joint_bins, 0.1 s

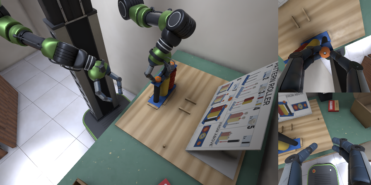R joints -23 -39 121 41 -35 72, 358 -101 170, 71 0 -70, 0 -100 0, 38, tips 0 -28 146, 12 27 147, -12 27 146. L joints -10 0 107 42 -108 93, 427 87 186, 0 0 -100, -34 -94 0, 21, tips 0 22 144, 12 -17 146, -12 -16 146. Torso joints 834. Base. Camera 737 -283 687, -48 40 -78, 67 74 -4

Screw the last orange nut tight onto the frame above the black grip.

128 128 128 128 128 128 76 128 128 128 128 128 128 128 128 128 128 122 134 125 148 149 49 128 129 128 128 127 128 128 127 128 128 128 128 128
